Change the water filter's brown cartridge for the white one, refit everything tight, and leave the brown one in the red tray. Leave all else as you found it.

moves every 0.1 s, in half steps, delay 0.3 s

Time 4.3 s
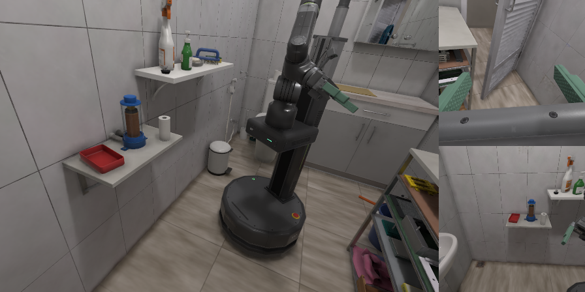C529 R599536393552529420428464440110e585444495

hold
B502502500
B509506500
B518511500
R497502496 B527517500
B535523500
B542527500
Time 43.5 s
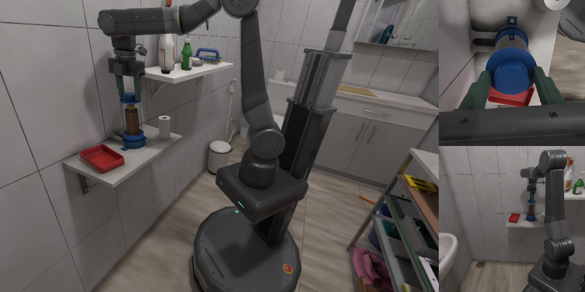C529 R424562435501600500595500468056e511478416

R503498499500500500476
hold
hold
hold
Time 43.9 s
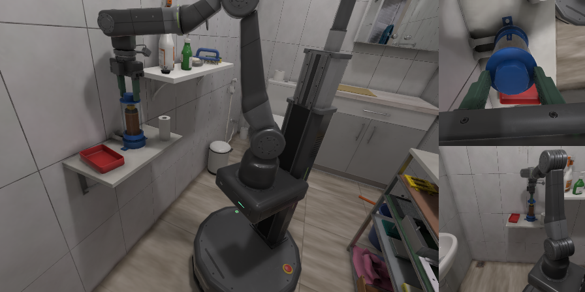C529 R424563435500600500589500454056e511478416

hold
hold
hold
hold
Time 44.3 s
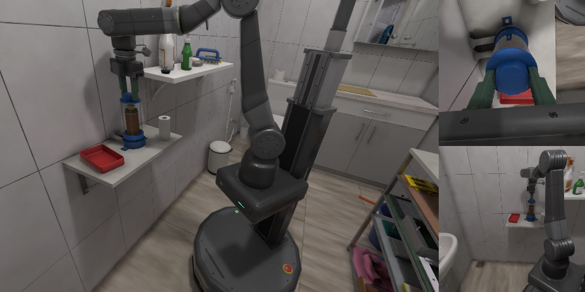C529 R424563435501600500589499454042e511478416

R502498501499476502500
R502496501499452502500
R501494498499442502500
R501494498502444501500
R501494498500464500500
R503496499499488502500
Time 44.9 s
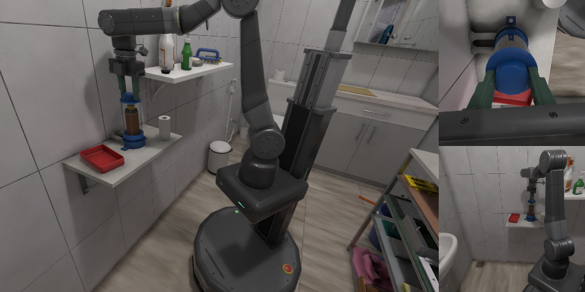C529 R424563435501600500597499475042e511478416

R503496499
hold
hold
R501500498
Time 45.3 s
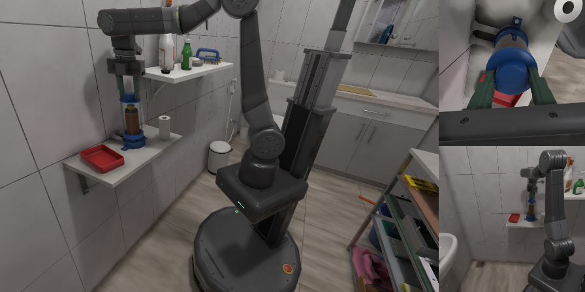C529 R424562435501600500600499496042e511478416

R501502498499500502513
hold
hold
hold
hold
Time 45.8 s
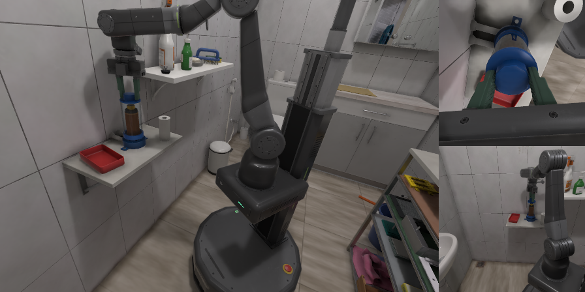C529 R424563435501600500600499496042e511478416

R503498499500500500500
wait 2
R502500501500524500500
R504500502500548500500
R503500499500558500500
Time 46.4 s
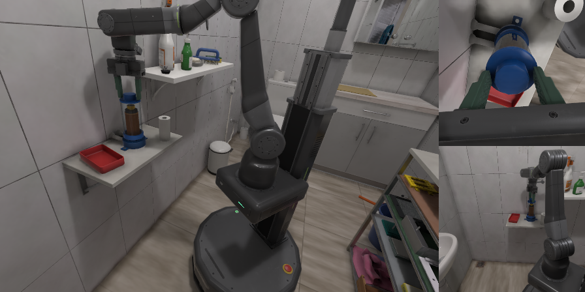C529 R424562435500600500600500496055e511478416

R503498499500556500500
R503498499500536500500
hold
hold
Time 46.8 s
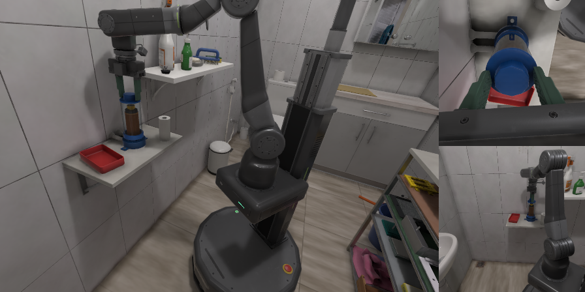C529 R424563435500600500595500468055e511478416

R501498498502500501477
hold
hold
hold
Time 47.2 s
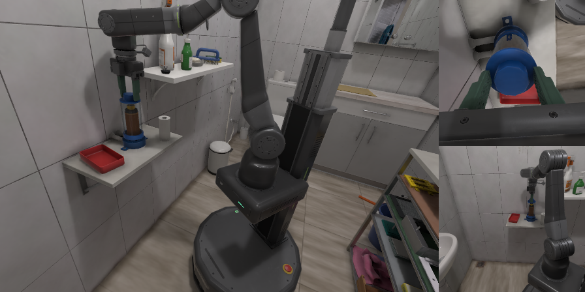C529 R424563435500600500589500454055e511478416

hold
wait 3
R503498499500474500500
R503496499500450500500
R503494499500442500500
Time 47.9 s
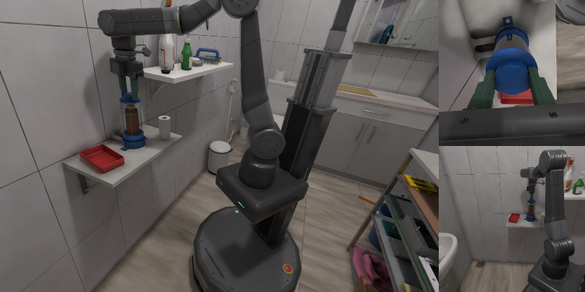C529 R424563435500600500588500453042e511478416

R502494501499446502500
R503494499499466502500
R503496499500488500500
hold
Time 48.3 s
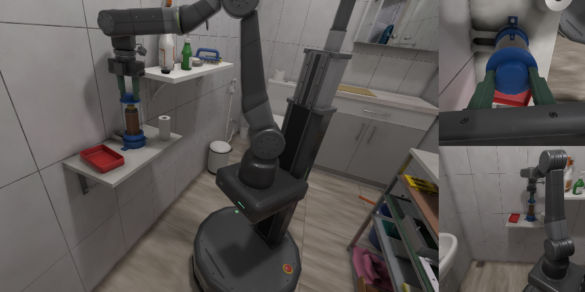C529 R424562435500600500598500480042e511478416

hold
R503482499500508500500
R503466499500518500500
R503440499500532500500
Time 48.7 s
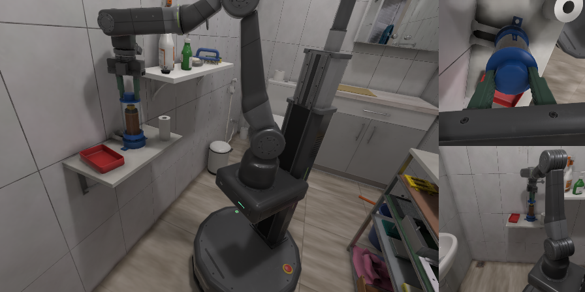C529 R424562435500600500600500496042e511478416

R503416499500546500500
R503398499499558502500
R502392501501564503500
R501392503500566500500
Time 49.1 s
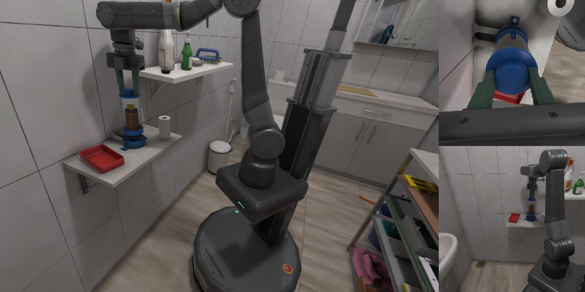C529 R424556435501600500598499483042e512478416

R500398504500568500500
R497418519500572500500
R496442536500578500500
R490470555500586500500
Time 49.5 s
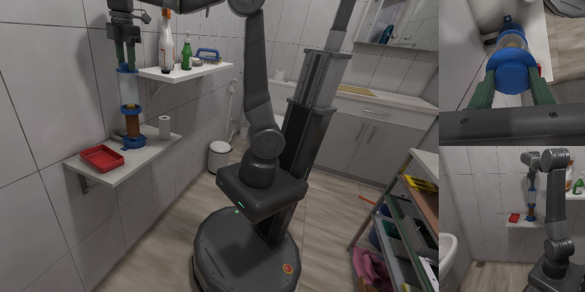C529 R424534435500600500581500441042e515477416

R486492569500592500500
R486514569500590500500
R489530562502580501500
R495556542502564501500
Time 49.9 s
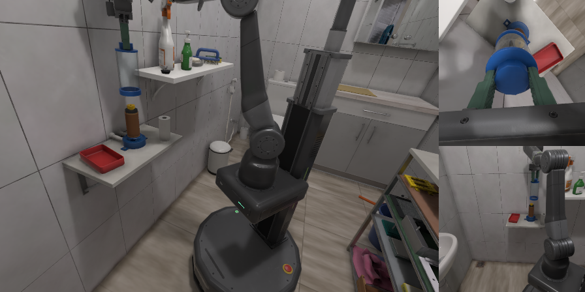C529 R423521443500600500535500406042e510479419

R499582524500548500500
R500602509500530500500
R501610503500516500500
R503610499500508500500
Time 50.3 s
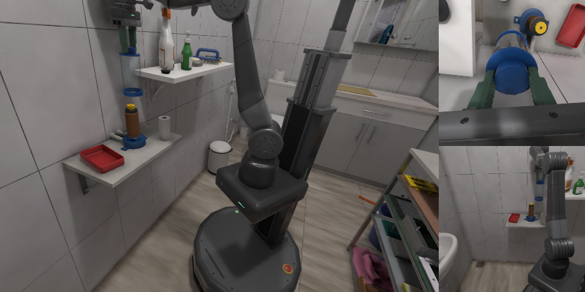C529 R420528456500600500477500403042e506481423

R504604500
R504590497
R504572497
R503548499
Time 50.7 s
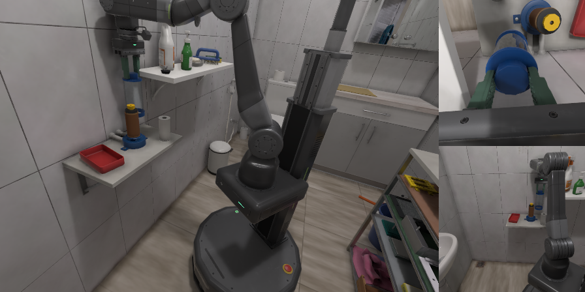C529 R419552457500600500462500408042e505481424

R503528499
R503514499
R503504499
R503500499
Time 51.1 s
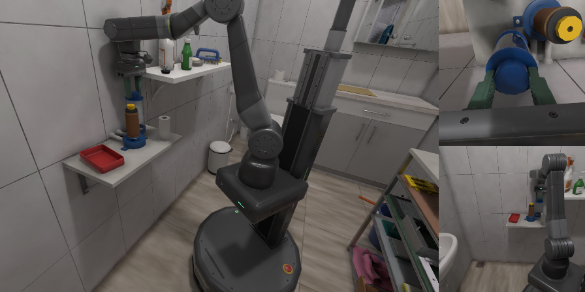C529 R419568457500600500462500408042e502483424

hold
R503496499
hold
hold
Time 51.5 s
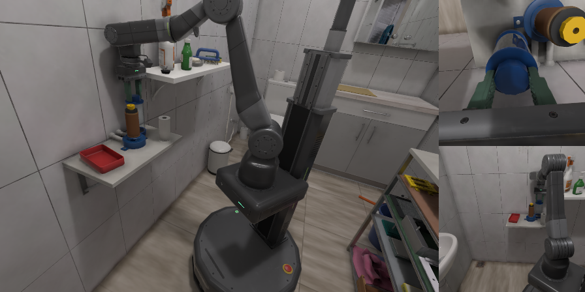C529 R419571457500600500462500408042e501483425

hold
R503498499500500500514
hold
hold
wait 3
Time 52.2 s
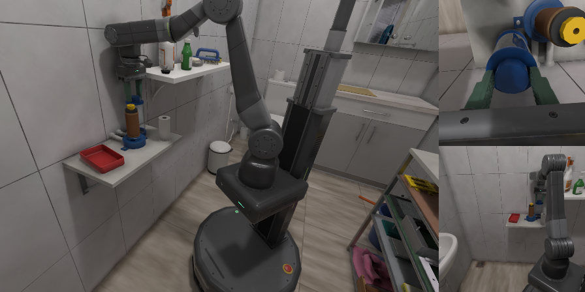C529 R419571457500600500462500408056e501483425

hold
hold
hold
hold
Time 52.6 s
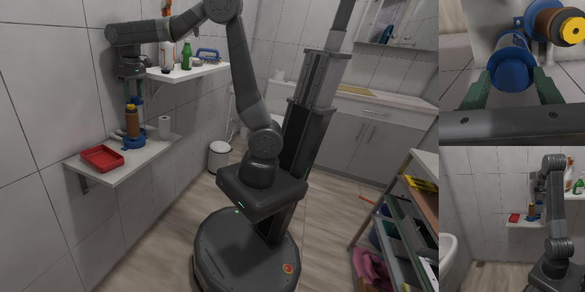C529 R419571457500600500462500408056e501483425

hold
hold
hold
R503490499
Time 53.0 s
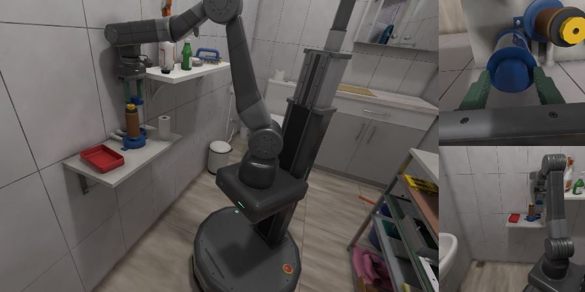C529 R419571457500600500462500408056e501483425

R501480498500502500500
R503466495500506500500
R505456485500516500500
R510458467500536500500
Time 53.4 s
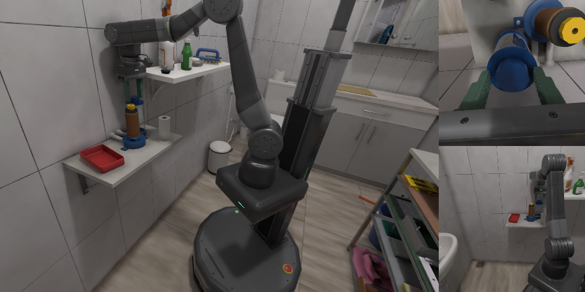C529 R419570457500600500462500408056e502483425

R513470451500560500483
R512486444500582500500
R512500448500598500500
R510506458500606500500
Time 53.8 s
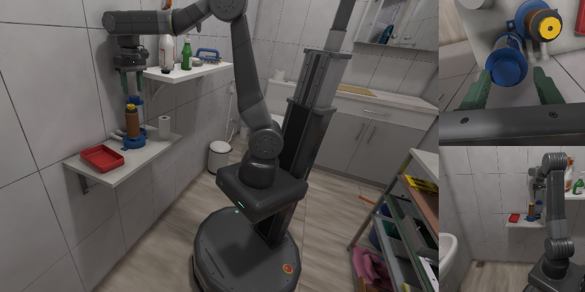C529 R420562452500600500444500417056e505481423

R509510469500608500500
R509510473500610500500
R508512475500610500500
R508512475500608500500
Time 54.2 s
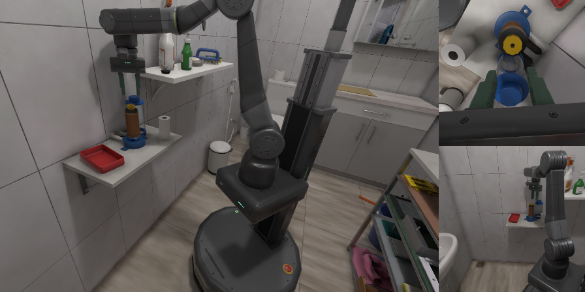C529 R422562442500600500403500475039e509479419

R506514479500608500500
R506518483500606500500
R504524488500598500500
R503526495499580502500
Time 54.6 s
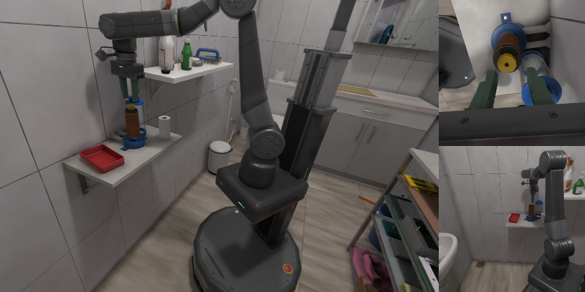C529 R424565437500600500415500552039e510479417

R504526497500558500500
R503518499500534500500
R503510499500514500476
hold
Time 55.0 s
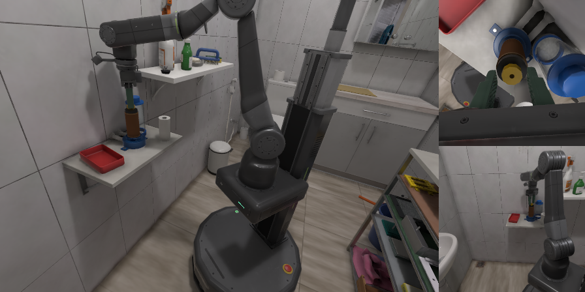C529 R424570435500600500464500593039e509479416

R502500501
hold
hold
hold
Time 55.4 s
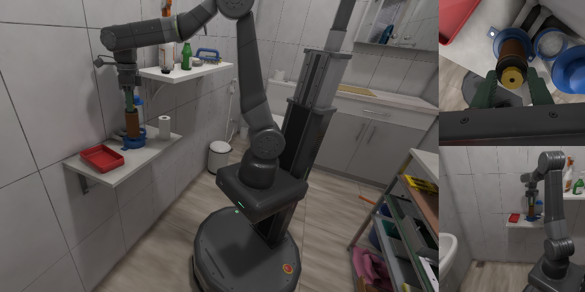C529 R424572435500600500474500597038e508480416

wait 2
R503498499500472500500
R503498499500440500500
R503498499500412500500
R503498499499394502500
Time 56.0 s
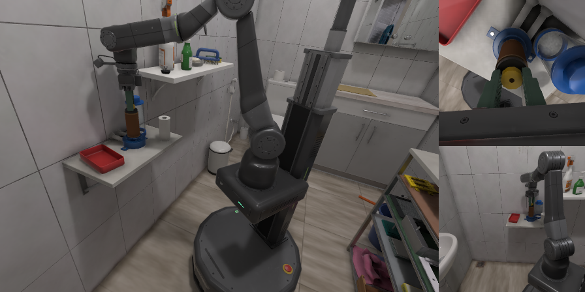C529 R424573435500600500472500596026e508480416

R503498499499388502500
R503498499499386502500
R503498499499386502500
R501498498499386502500
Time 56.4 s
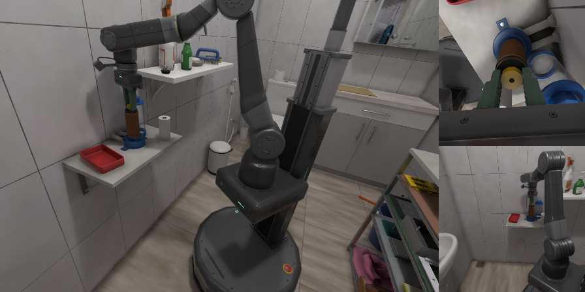C529 R424572435500600500418500558026e508480416

R501498498499388502500
R501498498499386502500
R503498499497386501500
R503498499497386501500
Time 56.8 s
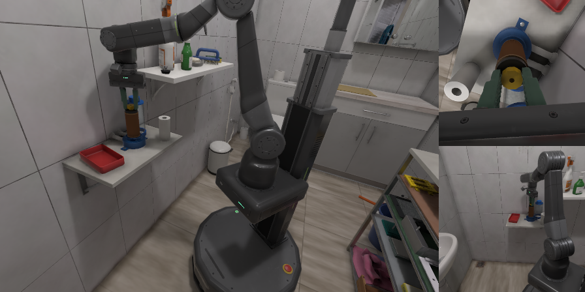C529 R424572435500600501402501478026e508480416

R503498499497386501500
R501498498498386499500
R501498498498388499500
R501498498498388499500
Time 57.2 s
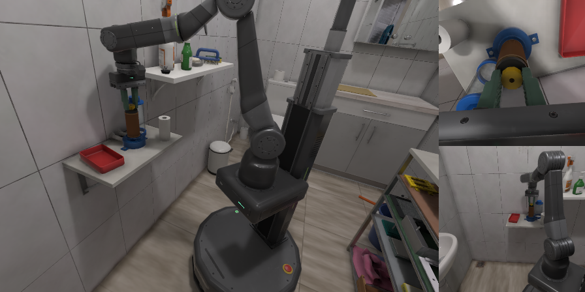C529 R424572435500600501451501413026e508480416

R503498499498386499500
R503498499498386499500
R503498499498386499500
R503498499498386499500
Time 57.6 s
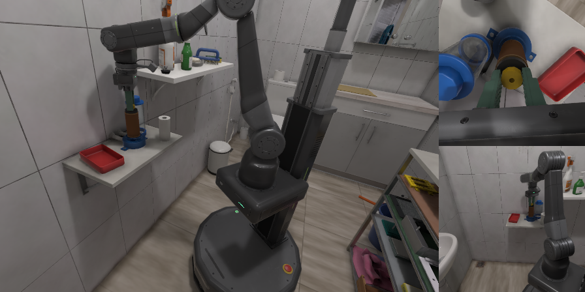C529 R424572435500600501532501405026e508480416

R503498499498386499500
R503498499498386499500
R503498499498386499500
R503498499501390498500
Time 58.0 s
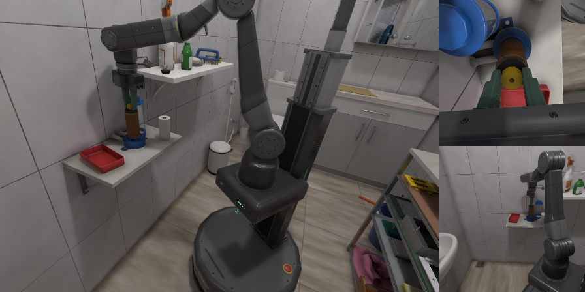C529 R424572435500600500592501460026e508479416

R503498499501406498500
R503498499500426500513
R503498499501456498500
hold
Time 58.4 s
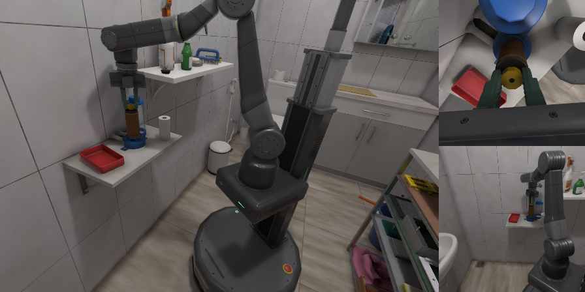C529 R424572435500600500592500539026e508479416

R501498498500498500500
hold
hold
R503498499500530500500
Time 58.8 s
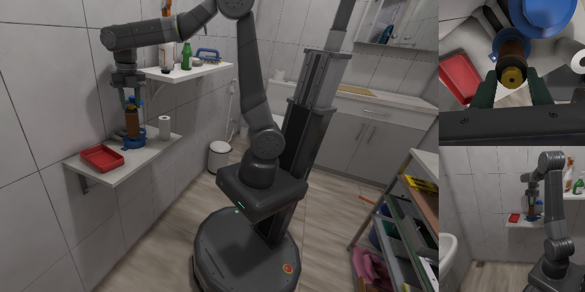C529 R424572435500600500578500562039e508480416

R504500500500560500500
R502500501500586500500
R502498501500604500500
R503498499500612500500
R503498499500614500500
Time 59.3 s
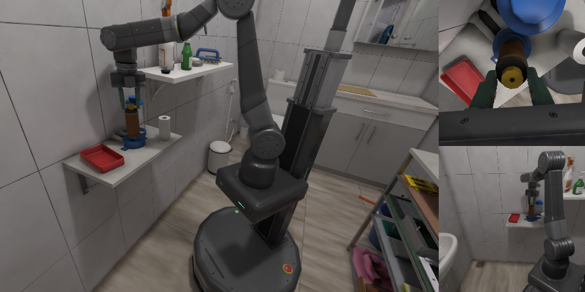C529 R424572435500600500590500544039e508480416

R503498499500614500500
R503498499501612498500
R503498499501612498500
R501500498500614500500
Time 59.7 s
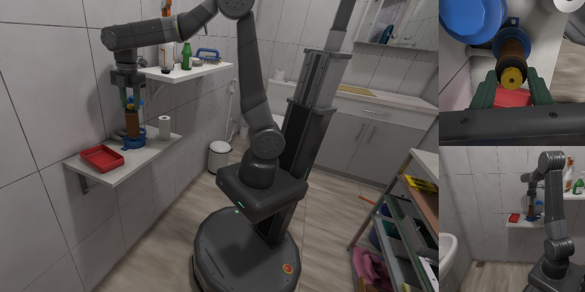C529 R424572435500600500594500467039e508479416

R501500498500614500500
R503498499500614500500
R503498499500614500500
R503498499500612500500
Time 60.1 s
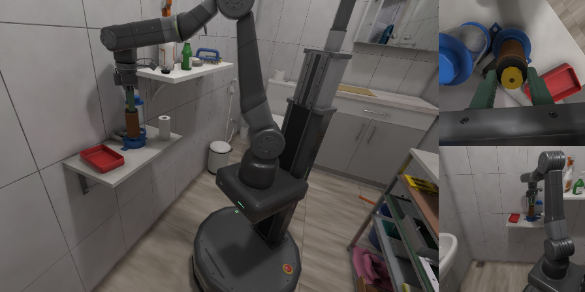C529 R424572435500600500539500408039e508480416

R503498499500612500500
R502498501500614500500
R502498501500614500500
R503498499500614500500
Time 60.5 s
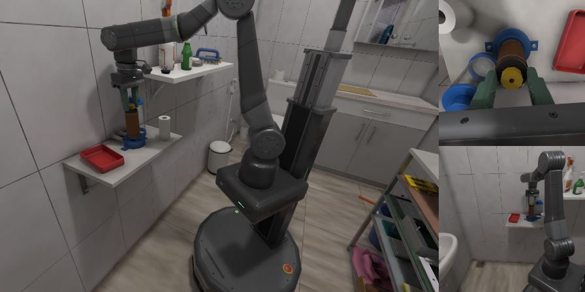C529 R424572435500600500458500409039e508480416

R503498499500614500500
R501498498500614500500
R501498498500612500500
R503500499501612498500
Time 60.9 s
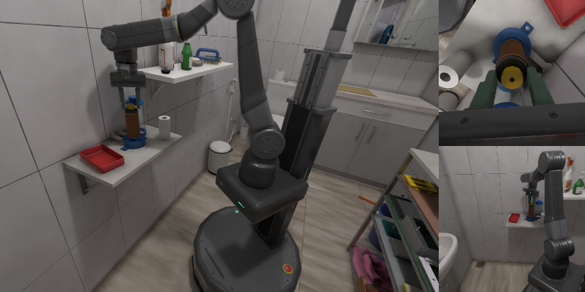C529 R424572435500600500404500471039e508479416

R503500499500614500500
R503498499500612500500
R503498499500596500500
R502498501500574500500
